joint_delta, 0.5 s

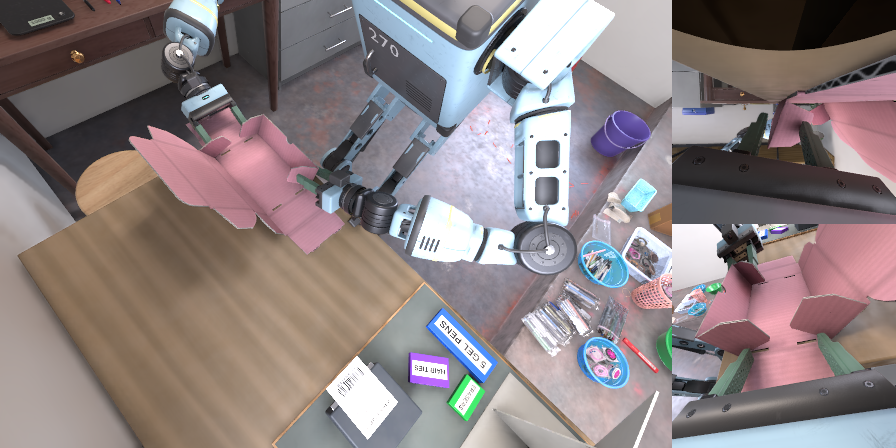R joints 74 58 -67 95 -50 53 -86, 473 -188 777, -1 88 -48, 100 1 0, 89. L joints 78 50 -84 115 119 -20 98, 402 29 798, 7 -94 -33, 98 0 21, 45. Torso joints 369. Base. Camera 741 332 1448, -40 -23 -89, -71 69 15

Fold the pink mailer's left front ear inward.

R499497494496490498502500 L435551615449606382382492 B500500500
